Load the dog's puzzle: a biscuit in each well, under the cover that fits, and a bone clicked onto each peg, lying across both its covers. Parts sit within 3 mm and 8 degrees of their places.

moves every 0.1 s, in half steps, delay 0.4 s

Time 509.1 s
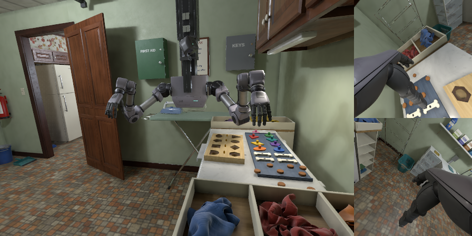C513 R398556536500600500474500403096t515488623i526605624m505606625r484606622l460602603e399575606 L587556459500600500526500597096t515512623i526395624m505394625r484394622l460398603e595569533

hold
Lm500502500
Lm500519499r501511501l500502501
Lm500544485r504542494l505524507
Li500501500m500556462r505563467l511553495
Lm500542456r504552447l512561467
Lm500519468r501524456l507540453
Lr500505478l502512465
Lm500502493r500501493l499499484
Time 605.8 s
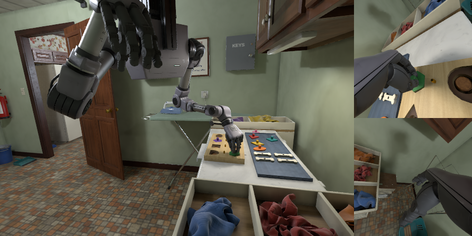C513 R477494334500600500565500424096t515488623i526605624m505606625r484606622l460602603e421512375 L568602477508600498475504597007t515464624i521443625m505441625r488457556l472460551e503540557

Lt502485495i499509497m500508497
Lt502486496i499508497m500507497
Lt502486495
Lt501489496i500507497m500506497
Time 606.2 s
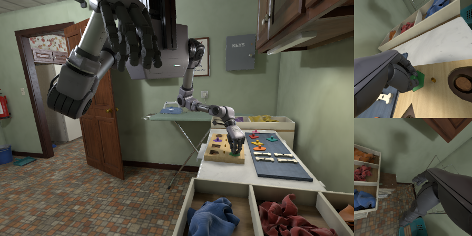C513 R477494334500600500565500424096t515488623i526605624m505606625r484606622l460602603e421512375 L568603477500600496475504597006t515464623i521443625m505442625r488457556l472460551e509540559

L500504500t500496499i500502499m500502499
L500506500t500500499i500499500m500499500
Lt500501500
L500502500i500499500m500499500
Lt500501500i500499500m500499500
L500500500t500503500i500497500m500497500
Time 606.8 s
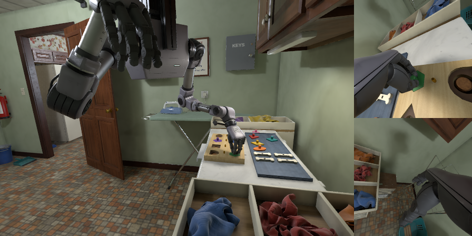C513 R477494334500600500565500424096t515488623i526605624m505606625r484606622l460602603e421512375 L568604477500600496475504597009t515466624i521442625m505441625r488457556l472460551e509540559

L500496500t500507500i501492500m500493500r500501503l500501502
L501490502t500512500i501489500m500491500r500503506l500501504
L501478502t500511500i501488500m500490500r500503506l500501505
L505466504500494500500r500502506l500501505
L525470517500478500500t500503501r500501505l500501504
L546480534500460500500i500499500l500501504
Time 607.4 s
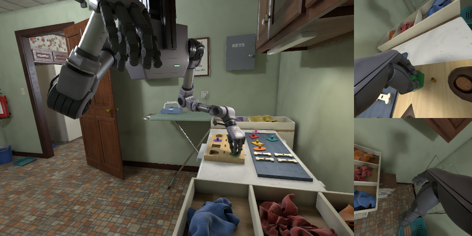C513 R477494334500600500565500424096t515488623i526605624m505606625r484606622l460602603e421512375 L568603477500600496475504597020t515470624i522436625m505435625r488457557l472460552e509540560

L565490548501442502500r500500502
L579496558501430502500
L583500560501426502500
L587500563501422502500
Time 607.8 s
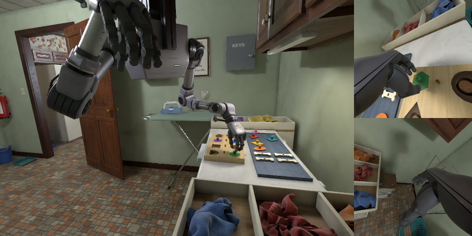C513 R477494334500600500565500424096t515488623i526605624m505606625r484606622l460602603e421512375 L572597480500600496464503593038t515480624i523426625m505427625r489460565l473462558e512537565

L586500561501424502500
L586500561503424501500
L587500563503424501500
L587502563502422499500
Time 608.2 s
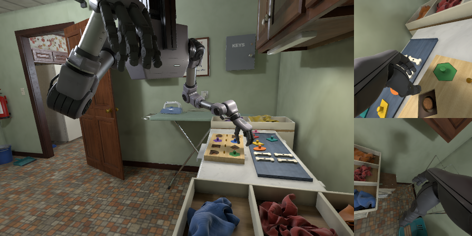C513 R477494334500600500565500424096t515488623i526605624m505606625r484606622l460602603e421512375 L589596493499600497422501562038t515480625i523426625m505427625r489460566l473462560e521533571

L588500564503422498500
L585500564503422501500
L587500563503424501500
L588500564503422501500
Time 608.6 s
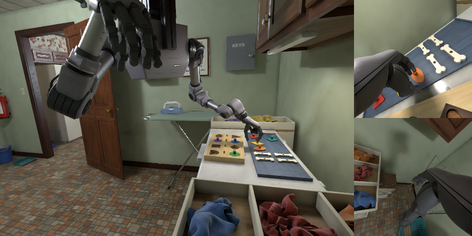C513 R477494334500600500565500424096t515488623i526605624m505606625r484606622l460602603e421512375 L608596506499600497400499510038t515480625i523426625m505427625r489460566l473462560e534532571

L584500562504422502500
L586500561504424502500
L581504557503430501500
L571510554503436501500
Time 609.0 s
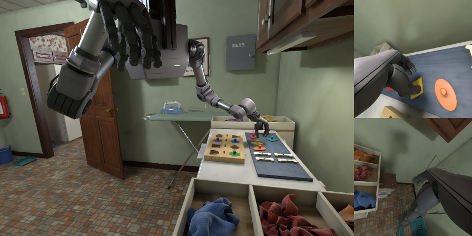C513 R477494334500600500565500424096t515488623i526605624m505606625r484606622l460602603e421512375 L627596520500600498411499454038t515480625i523426625m505427625r489460566l473462560e548532565

L549518537503452501500
L528524520503472501500
L511526509501486502500
L504516502500496500500
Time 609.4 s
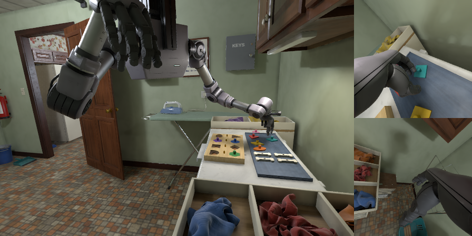C513 R477494334500600500565500424096t515488623i526605624m505606625r484606622l460602603e421512375 L645597533500600499449499414038t515480625i523426625m505427625r489460566l473462560e564533550

L500508500
hold
hold
hold
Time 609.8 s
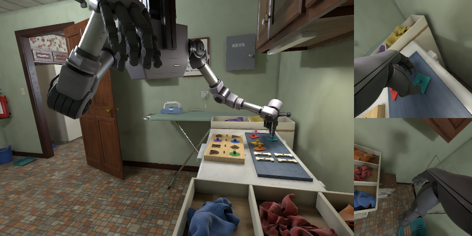C513 R477494334500600500565500424096t515488623i526605624m505606625r484606622l460602603e421512375 L651601537499600500466499406038t515480625i523426625m505427625r489460566l473462560e567534542

hold
L499506498t500495500i500503500m500503500
L499512498t500492500i499506500m500507500
L498516501t500489500i499509500m500510500
L498518501t500489500i499510500m500511500
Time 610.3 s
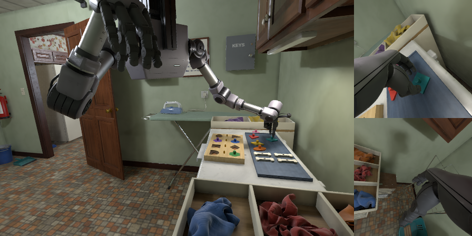C513 R477494334500600500565500424096t515488623i526605624m505606625r484606622l460602603e421512375 L651602537500600500466500406038t515480625i523426625m505427625r489460566l473462560e567534542

L500518500t500495500i499510500m500505500
L502516499t500496500i500504500m500505500
L500510500t500499500i500502500m500501500
Lt501491497i500503499m500505498r500500499l500500499
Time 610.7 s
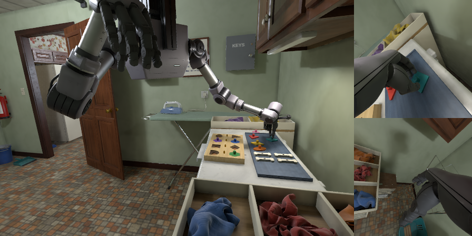C513 R477494334500600500565500424096t515488623i526605624m505606625r484606622l460602603e421512375 L651605537500600500466500406018t515469625i522435625m505436625r489460566l473462560e567535540

Lt502481493i499508497m500509496r500500497l500500497
Lt503476490i499511496m500512495
Li499511496m500512495r500500497
Lt502478491i499511496r500500497l500500498
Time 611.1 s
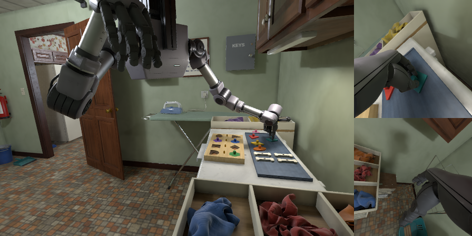C513 R477494334500600500565500424096t515488623i526605624m505606625r484606622l460602603e421512375 L651607537500600500466500406011t515466625i522440625m505440625r489460566l473462559e567535538

Lt502478491i499512496l500500498
L500498500t502477490m500512494r500500497l500500498
L500480500t503476490r500499497l500500498
L497460499502502499500l500499498
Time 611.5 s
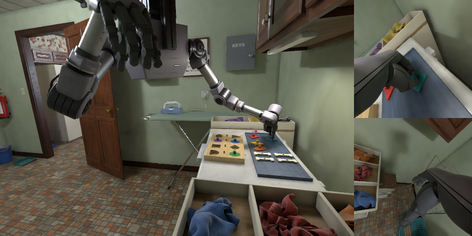C513 R477494334500600500565500424096t515488623i526605624m505606625r484606622l460602603e421512375 L651607537500600500466500406007t515463624i522441625m505441625r489460562l473462556e567535538

L478438495501514497500t503477490r500499498l500499498
L451432487501530497500t503478491r500499498l500499498
L416454478503552498500t503480492i499510496m500511495l500499498
L388480468503568498500r500499499
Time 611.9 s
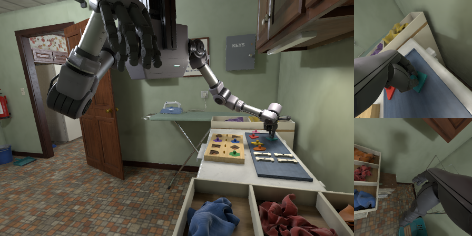C513 R477494334500600500565500424096t515488623i526605624m505606625r484606622l460602603e421512375 L651603537500600500465500406007t515463624i521441625m505441625r488459558l473462554e567534542

L374496465503574498500t502481492r500499499l500499499
L375500463503576498500t502481493m500510495
L376502464503576498500
L374502465505576497500t502480492m500511495
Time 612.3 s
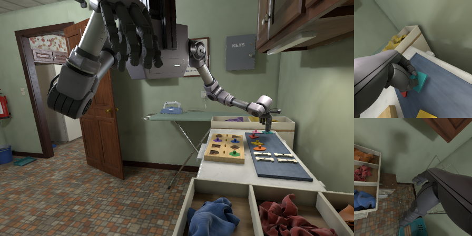C513 R477494334500600500565500424096t515488623i526605624m505606625r484606622l460602603e421512375 L634593532504600502435504424007t515463624i521441625m505441625r488458556l472461551e554529565

L377502466505576497500
L375502463506578498500
L374502465508576497500
L374502465508576497500
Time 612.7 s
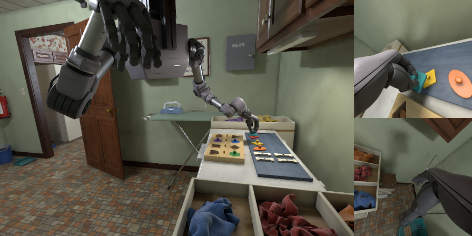C513 R477494334500600500565500424096t515488623i526605624m505606625r484606622l460602603e421512375 L607592525508600503404508472007t515463624i521441625m505441625r488457556l472460551e531525580

L372502465511578498500
L379502465511576498500
L396506470509564499500
L414508475507554500500
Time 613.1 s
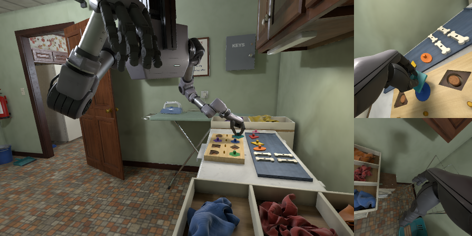C513 R477494334500600500565500424096t515488623i526605624m505606625r484606622l460602603e421512375 L580592517512599505405510529007t515463624i521441625m505441625r488457556l472460551e504519583

L434514479506542501500
L455522486503528501500
L476524492502516499500
L489520498500508500500
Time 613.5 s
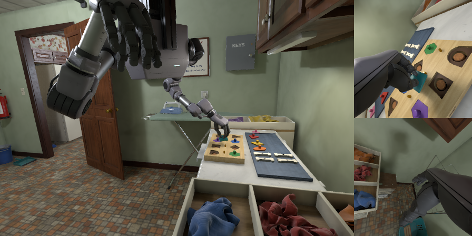C513 R477494334500600500565500424096t515488623i526605624m505606625r484606622l460602603e421512375 L557593511516598506430507571007t515463624i521441625m505441625r488457556l472460551e479514575

L497512499
hold
hold
L500500500
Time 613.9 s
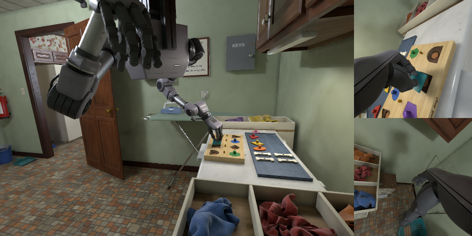C513 R477494334500600500565500424096t515488623i526605624m505606625r484606622l460602603e421512375 L550598509518598505441506581007t515463624i521441625m505441625r488457556l472460551e473514571

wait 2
L497504499
L497508499
L497510499
L500510500503500501500
